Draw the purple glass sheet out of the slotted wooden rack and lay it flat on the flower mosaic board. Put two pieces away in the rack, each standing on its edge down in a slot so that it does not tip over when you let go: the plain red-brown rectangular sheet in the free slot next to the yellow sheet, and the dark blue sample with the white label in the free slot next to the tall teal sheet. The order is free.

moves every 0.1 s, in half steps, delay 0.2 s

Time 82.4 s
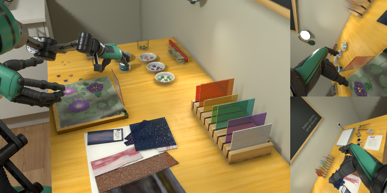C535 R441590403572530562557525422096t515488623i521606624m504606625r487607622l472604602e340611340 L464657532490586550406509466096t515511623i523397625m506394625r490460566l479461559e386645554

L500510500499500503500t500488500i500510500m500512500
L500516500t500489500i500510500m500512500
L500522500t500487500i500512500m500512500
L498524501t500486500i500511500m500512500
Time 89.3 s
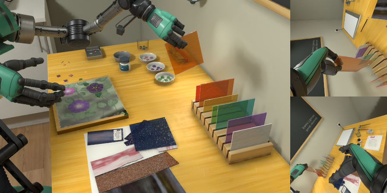C535 R441590403572530562557524422096t515488623i521606624m504606625r487607622l472604602e340612340 L528606477576562522472500596000t512460624i523449625m508447626r490457556l478458551e430619531

R501550497e511552494 L502550499e506550504
R500554500e508556493 L502556499t504471486m496518489e504552505
R500548500e511552494 L500548500e506550504
R500540500e513548494 L498540501e508546504
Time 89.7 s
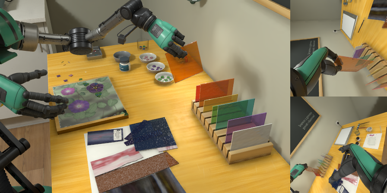C535 R441600402572531562557525422096t515488623i521606624m504606625r487607622l472604602e342622339 L529616477575562522473499596000t512460624i523449625m508447626r490457556l478458551e431628532

R500540500e515548493 L498538501t505471486m497518489e509546503
R500542500e515550493 L500542500501500502500e509548501
R500542500e515550493 L500542500e509546501
R500538500e516546492 L500536500e508544504
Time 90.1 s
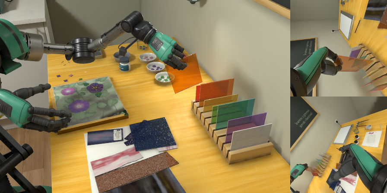C535 R442610402572530562557525422096t515488623i521606624m504606625r487607622l472604602e344633337 L529626477575562522472499596000t512460624i523449625m507447626r490457556l478458551e433639533

R498538501e518546492 L498538501e509546503
R498542501e518550492 L498542501t506471486e509550503
R500544500e518552492 L500542500e508550504
R500538500e521548493 L500536500e509546503
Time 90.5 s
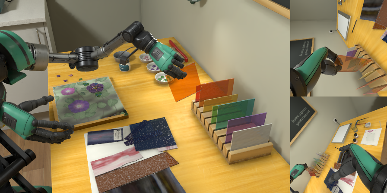C535 R442620402572531562557525422096t515488623i521606624m504606625r487607622l472604602e348643336 L529636477575563522473499596000t512460624i523449625m506447626r490457556l478458551e435649533

R498536501e521546493 L498536501e510546505
R496538501e523548492 L496536501e508546506
R497536503e525546492 L498534501e510546505
R497526503e529540492 L498524501499498498500t507471486e513542502
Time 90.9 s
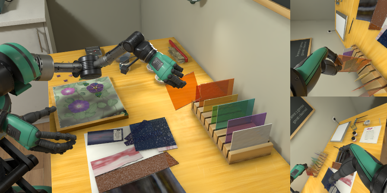C535 R442629402572531562557525422096t515488623i521606624m504606625r487607622l472604602e352654334 L529645477575563522473499596000t512460624i523449625m506447626r490457556l478458551e436659534

R496514501499500498500e525528494 L496512501e511532501
R496502501e511510496 L495498504499500498500e505514503
hold
R496496501
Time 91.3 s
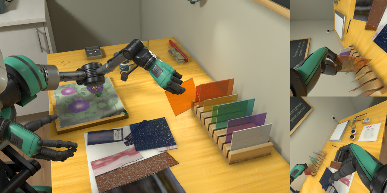C535 R441635402572530562557525421096t515488623i521606624m504606625r487607622l472604602e358663332 L529651477575562522472500596000t513460624i523448625m506448626r490457556l478458551e439669535

hold
L501504497
R502504499
L500500500
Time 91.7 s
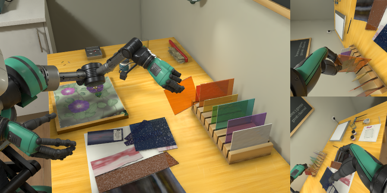C535 R441634403572530562557524422096t515488623i521606624m504606625r487607622l472604602e358662332 L528650477575562522472500596000t513460624i523448625m506448626r490457556l478458551e439668535

L503500501497502499500t508471486
R498500501 L509500503495504497500
L517502507493504498500
L527500512489506497500
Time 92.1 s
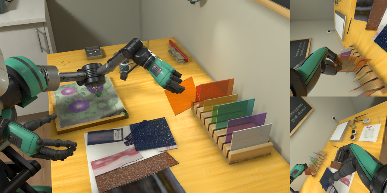C535 R441634403572530562557524422096t515488623i521606624m504606625r487607622l472604602e358662332 L529650477576562520473501596000t513460624i523448625m506448626r490457556l478458551e439669535

L536502513486508496500
L543504515490506495500
L547504514495504497500
L547504514497502499500
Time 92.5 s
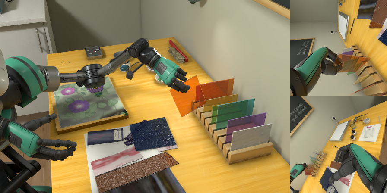C535 R441634403572530562557525422096t515488623i521606624m504606625r487607622l472604602e358662332 L536650480578562512478510597000t514460624i523448625m506448626r490457556l478458551e439670534

L547504514
L549506515
L549504515
L547504514
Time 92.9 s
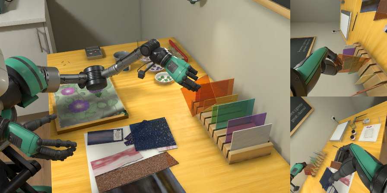C535 R441634403572530562557525422096t515488623i521606624m504606625r487607622l472604602e358662332 L546652483578561510479512597000t514460624i523448625m506448626r490457556l478458551e443669528

L544504513
L537504511
L527502510
L515500506
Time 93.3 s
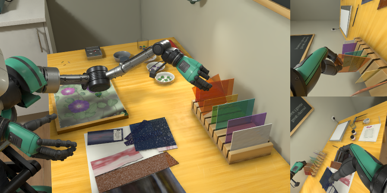C535 R441634403572530562557525422096t515488623i521606624m504606625r487607622l472604602e358662332 L556653485578561510479512597000t514460624i523448625m506448626r490457556l478458551e446667524

L507498502
hold
Lt509471486m499518488
hold
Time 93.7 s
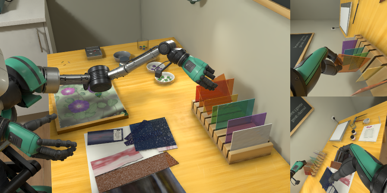C535 R441634403572530562557525422096t515488623i521606624m504606625r487607622l472604602e358662332 L560653487578561510479512597000t514460624i523448625m506448626r490457556l478458551e448665521

hold
hold
L499498503
L497498505
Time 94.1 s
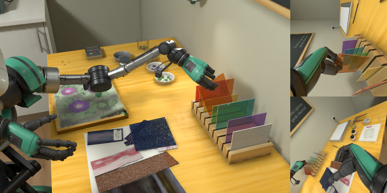C535 R441634403572530562557525422096t515488623i521606624m504606625r487607622l472604602e358662332 L560653487578561510479511597000t515460624i523448626m506449625r490457556l478458551e448665521

hold
hold
L498500501
hold
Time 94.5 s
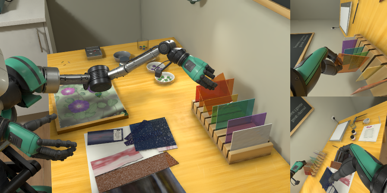C535 R441634403572530562557525422096t515488623i521606624m504606625r487607622l472604602e358662332 L560653487579561510479512597000t515460624i523448626m506449625r490457556l478458551e448665521

hold
L500502500
L500506500
L497510499i497514494m499517490
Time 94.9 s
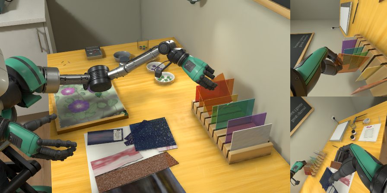C535 R441634403572530562557525422096t515488623i521606624m504606625r487607622l472604602e358662332 L560654487579561510479511597000t515460624i523448626m506449625r490457556l478458551e448665521

L497508499
L500508500
L500508500
L498510501
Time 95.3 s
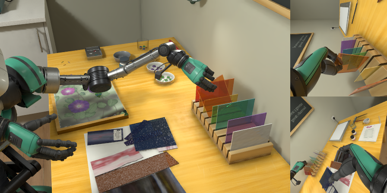C535 R441634403572530562557525422096t515488623i521606624m504606625r487607622l472604602e358662332 L560656487578561510479511597000t515460624i523447626m506449625r490457556l478458551e447666522

L498508501
L500498500
hold
hold
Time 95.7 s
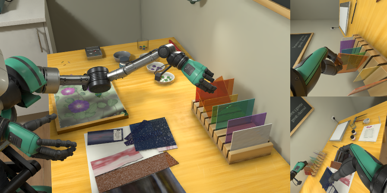C535 R441634403572530562557525422096t515488623i521606624m504606625r487607622l472604602e358662332 L559657487579561510479512597000t515460624i523447626m506449625r490457556l478458551e447667522

hold
L498498501
hold
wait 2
L498496501
